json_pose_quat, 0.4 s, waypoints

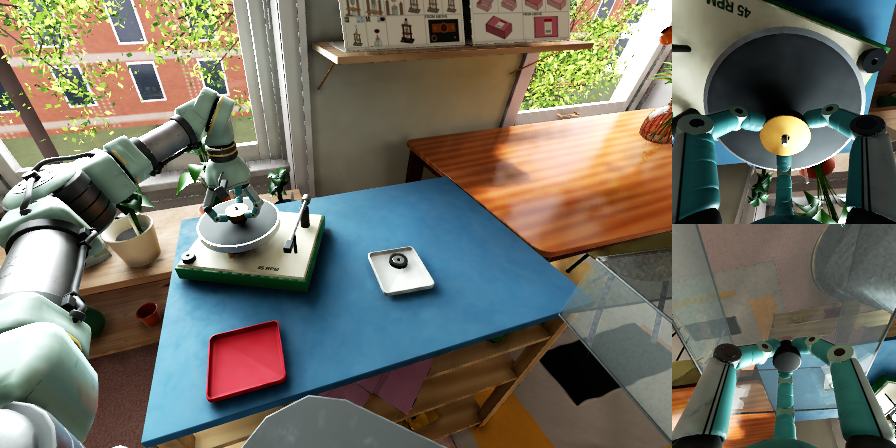R 398 -333 302, 0 0 -100, 0 100 0, 15, tips 0 -13 144, 14 10 144, -13 10 145. L 531 481 113, -1 0 -100, -89 45 0, 46, tips 0 31 136, 25 -14 132, -27 -16 133. Base. Head 24 38. Camera 105 35 533, 72 32 -62, 41 -91 0
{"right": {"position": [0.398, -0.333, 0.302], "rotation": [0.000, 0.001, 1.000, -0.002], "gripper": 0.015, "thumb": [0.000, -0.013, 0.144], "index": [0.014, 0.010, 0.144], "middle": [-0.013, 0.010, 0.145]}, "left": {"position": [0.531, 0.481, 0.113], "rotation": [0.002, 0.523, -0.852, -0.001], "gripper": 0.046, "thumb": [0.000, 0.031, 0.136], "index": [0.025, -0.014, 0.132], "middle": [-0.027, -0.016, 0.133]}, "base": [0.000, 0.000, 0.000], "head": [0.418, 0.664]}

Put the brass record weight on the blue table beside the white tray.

{"right": {"position": [0.398, -0.333, 0.304], "gripper": 0.041, "thumb": [0.003, 0.015, 0.125], "index": [-0.032, -0.014, 0.081], "middle": [0.033, -0.012, 0.093]}, "left": {"position": [0.530, 0.481, 0.131], "rotation": [0.000, 0.521, -0.853, -0.001], "gripper": 0.031, "thumb": [0.000, 0.020, 0.131], "index": [0.014, -0.007, 0.127], "middle": [-0.014, -0.007, 0.127]}}
